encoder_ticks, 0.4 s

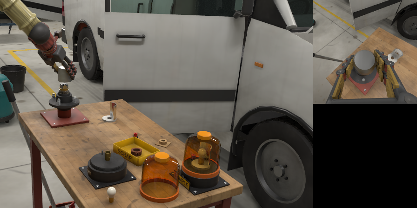R joints -11 -24 53 108 77 31 68, 497 235 219, 38 58 -72, 84 -54 1, 55. Torso joints 248. Camera 378 -1473 723, 28 89 -35, 96 -27 7
1920,1780,2653,3281,2927,2397,2818,55,248

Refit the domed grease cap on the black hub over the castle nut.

1898,1780,2669,3271,2954,2392,2804,30,248
